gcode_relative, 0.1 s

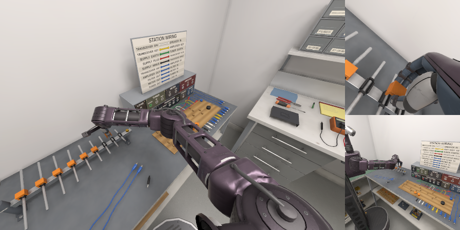R 614 82 985, 0 0 -100, 96 28 0, 18, tips 12 23 104, 20 54 106, 5 54 105, -8 35 48, -18 35 43. Base. Head -28 42. Camera 126 -36 1453, 65 -35 -67, -47 -88 0

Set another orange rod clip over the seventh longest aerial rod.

G91 G1 X0.0 Y0.0 Z0.0 A0.0 B0.0 C0.0 S3.3
M100 (base) -1.9 8.7 0.5
